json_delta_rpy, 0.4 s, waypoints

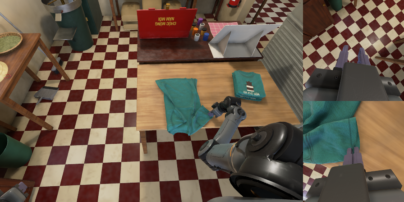R 160 -656 799, 25 -4 -97, -13 -99 0, 6. L 556 223 1112, 57 -2 -82, -10 -99 -5, 28. Base. Head -52 58. Camera 202 -54 1676, 33 -42 -85, -79 -62 0

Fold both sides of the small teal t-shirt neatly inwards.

{"right": {"position": {"x": 0.8, "y": 5.0, "z": 0.0}, "rotation": {"roll": 0.0, "pitch": -0.1, "yaw": -0.1}, "grip": 0.00}, "left": {"position": {"x": -0.1, "y": 0.3, "z": 0.2}}}
